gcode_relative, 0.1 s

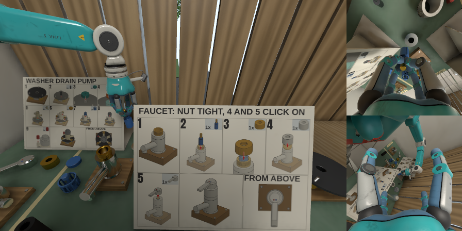R 322 -103 559, -23 87 -43, 93 33 18, 126, tips 0 -73 123, 72 0 123, 0 72 123, -72 0 123. L 458 307 179, 1 1 -100, 30 -95 0, 5, tips 0 6 122, 8 0 122, 0 -12 124, -9 0 122. Base. Camera 161 29 396, 80 28 -52, 33 -94 0

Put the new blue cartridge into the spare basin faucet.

T2 G91 G1 X-10.6 Y0.2 Z9.5 A0.1 B-0.1 C-11.3 S0.0
